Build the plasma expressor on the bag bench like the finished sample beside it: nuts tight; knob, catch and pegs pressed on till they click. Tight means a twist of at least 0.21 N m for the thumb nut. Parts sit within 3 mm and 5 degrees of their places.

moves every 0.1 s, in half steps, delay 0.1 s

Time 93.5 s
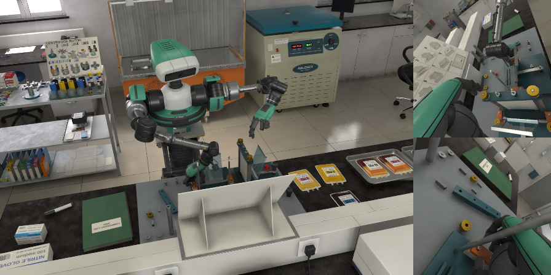C532 R472782593499600508403501475016t517525606i517569608m506543574r490540566l478539560e419711608 L552721616499600500574500568096t515512623i523394624m507394625r490460566l478461560e576703706

R461428498497462501500e449416494
R440426494498446499500
R427428489500436500500 L487500495500498500500t500495501i500511501m500506500
R421436488498430499500e392414512 L463506485500494500500t500489501i500516501m500512500
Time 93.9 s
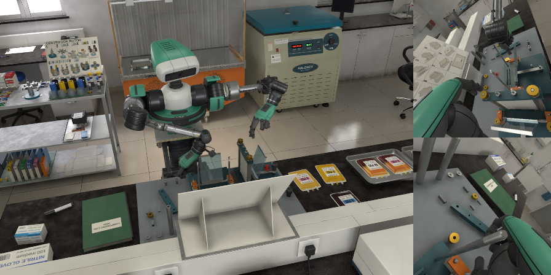C532 R464768592497600506415501448016t517525606i517569608m506543574r490540566l478539560e410695607 L552721616499600500574501568096t515512623i523395624m507394625r490460566l478461560e576703706

R421444488498428499500e382420522 L435510473498490499500t500488501i500516501m500513500
R421446486498426499500e369438531 L412514466498486499500t500487500i500513500m500512500
R422452489500426500500e355480533 L395518459498480499500t500488500i500514500m500512500
R423454487498428499500 L383522453498474499500t500487500i500512500m500512500
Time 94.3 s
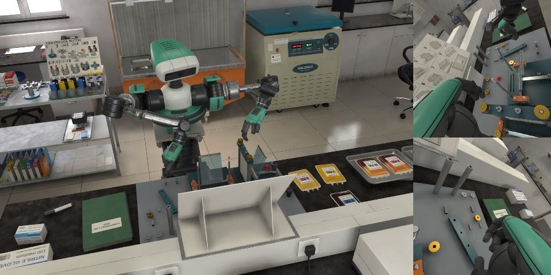C532 R448757589496600503450501413016t517525606i517569608m506543574r490540566l478539560e386681611 L539723611500600500568500573070t515497624i523415625m506410625r490460566l478461560e576701703

R423456487498428499500 L376522449498470499500t500487500i500505500m500512500
R426456486499428497500 L373522450496468498500t500495500m500503500e481442429
R425456488499426497500 L375522451496466498500t500497500i500503500m500501500r500500499l500500499
R423456487499426497500 L375524451497464496500t500501500i500502500m500502500r500500501l501500500
